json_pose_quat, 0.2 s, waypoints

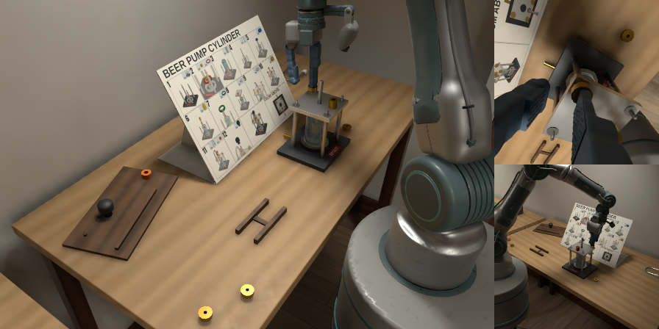R 475 -241 174, -17 11 -98, -93 -33 13, 31. Base. Camera -65 610 695, 52 -58 -62, -75 -66 0
{"arm": {"position": [0.475, -0.241, 0.174], "rotation": [0.004, 0.809, -0.578, -0.105], "gripper": 0.031}, "base": [0.000, 0.000, 0.000]}

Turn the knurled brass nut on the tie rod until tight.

{"arm": {"position": [0.463, -0.240, 0.167], "rotation": [0.003, 0.810, -0.577, -0.106]}, "base": [0.000, 0.000, -0.001]}
